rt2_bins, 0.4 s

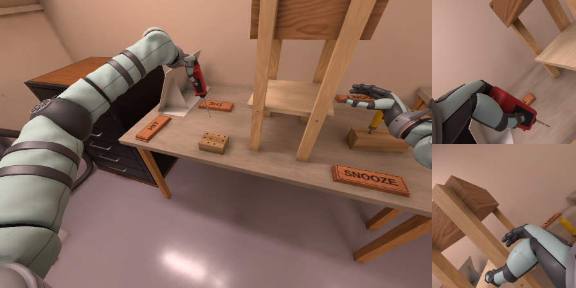R 699 -138 1053, 34 94 1, 94 -34 2, 61, tips 12 3 104, 18 76 105, 3 76 105. L 754 348 1040, 27 -3 -96, -96 -2 -27, 33, tips 27 -16 104, 16 -64 106, 3 -60 105. Base. Head 21 31. Camera 197 33 1289, 66 31 -68, 35 -93 -8

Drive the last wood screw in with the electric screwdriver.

0 105 152 135 127 123 127 62 128 128 128 128 128 128 128 128 128 133 115 133 127 73 141 198 128 128 128 128 128 128 128 128 128 128 128 128 128 128
